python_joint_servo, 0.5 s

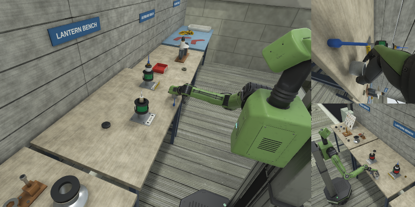R joints 3 49 95 -61 -2, 501 -569 39, -1 -77 -64, 100 -1 0, 36, tips 15 11 124, 15 81 125, 6 44 75, -10 40 67. Torso joints 692. Base. Camera 295 577 778, 24 -77 -59, -94 -34 5
arm.servo_j([0.061, 0.847, 1.657, -1.061, -0.043])
arm.gripper.move(0.036)
arm.move_thumb(0.015, 0.011, 0.124)
arm.move_index(0.015, 0.081, 0.125)
arm.move_middle(0.006, 0.044, 0.075)
arm.move_ring(-0.010, 0.040, 0.067)
torso.move(0.692)
base.move(0.000, 0.000, 0.000)

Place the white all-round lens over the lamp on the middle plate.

arm.servo_j([0.052, 0.849, 1.655, -1.046, -0.041])
arm.gripper.move(0.027)
arm.move_thumb(0.016, 0.018, 0.124)
arm.move_index(0.016, 0.072, 0.126)
arm.move_middle(0.006, 0.044, 0.074)
arm.move_ring(-0.010, 0.040, 0.066)
